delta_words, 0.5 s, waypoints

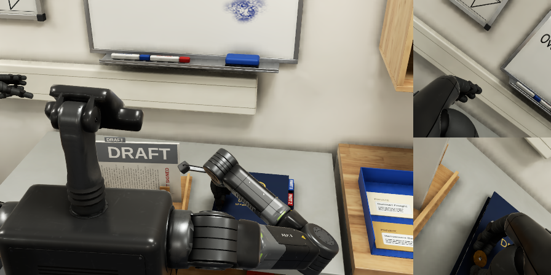R 33 896 1160, 0 100 -1, 15 1 99, 20, tips 13 29 124, 24 64 124, 7 65 125, -9 40 59, -21 40 54. L -510 572 1265, 85 30 43, 44 1 -90, 96, tips 15 12 123, 21 -106 124, 4 -106 125, -13 -107 122, -28 -104 102. Base. Camera 1823, 0 50 86, 100 1 0

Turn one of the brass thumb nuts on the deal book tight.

R right 2 up 1 near 1 ccw 58 open 9t501495500i500505500m500503500r500500502l501499502 L right 2 up 1 near 1 B500500500
